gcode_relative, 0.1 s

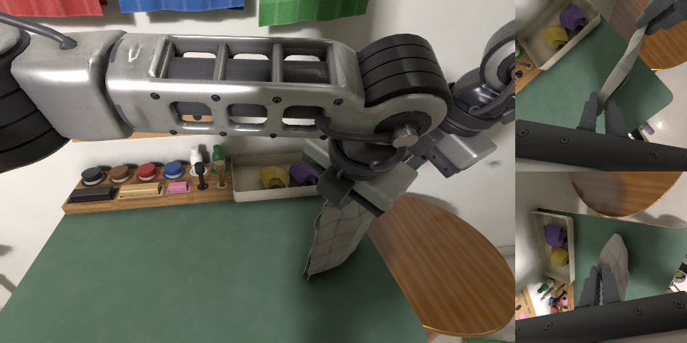R 413 -299 1014, 34 10 -93, -89 -28 -36, 6. L 373 -177 1013, 41 -16 -90, -78 -58 -26, 12. Base. Head -10 37. Camera 126 -15 1264, 79 -14 -60, -17 -98 0

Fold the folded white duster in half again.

T1 G91 G1 X-6.0 Y-6.3 Z0.7 A0.4 B-0.6 C-2.4 S6.3
T2 G91 G1 X-0.1 Y-5.3 Z0.5 A-0.3 B-1.0 C-1.9 S9.9
